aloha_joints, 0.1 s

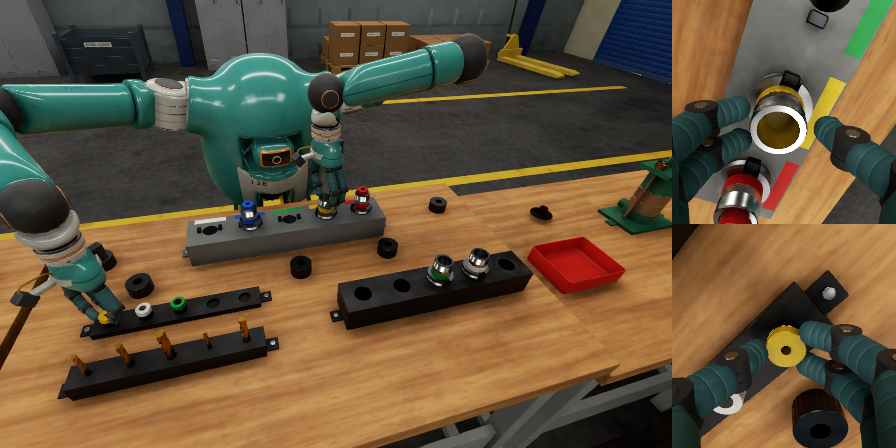R joints 110 85 -88 97 -78 80 -14, 521 -349 41, 0 0 -100, -65 -76 0, 18, tips 0 -18 146, 12 18 146, -12 15 147. L joints 133 65 -87 131 -69 79 -69, 348 98 111, 1 0 -100, -94 -34 -1, 40, tips 0 28 145, 12 -29 146, -12 -28 147. Torso joints 408. Base. Camera 969 -61 549, -74 22 -63, 26 96 3
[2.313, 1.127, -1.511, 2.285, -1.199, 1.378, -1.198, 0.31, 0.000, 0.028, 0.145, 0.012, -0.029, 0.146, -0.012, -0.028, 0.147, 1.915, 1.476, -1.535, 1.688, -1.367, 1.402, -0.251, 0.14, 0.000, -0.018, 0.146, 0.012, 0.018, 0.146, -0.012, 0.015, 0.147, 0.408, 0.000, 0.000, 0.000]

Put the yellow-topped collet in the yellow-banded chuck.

[2.337, 1.136, -1.498, 2.256, -1.159, 1.414, -1.184, 0.33, 0.000, 0.030, 0.145, 0.012, -0.030, 0.146, -0.012, -0.030, 0.147, 1.914, 1.476, -1.535, 1.688, -1.367, 1.402, -0.250, 0.01, 0.000, -0.009, 0.142, 0.012, 0.012, 0.144, -0.012, 0.009, 0.144, 0.408, 0.000, 0.000, 0.000]
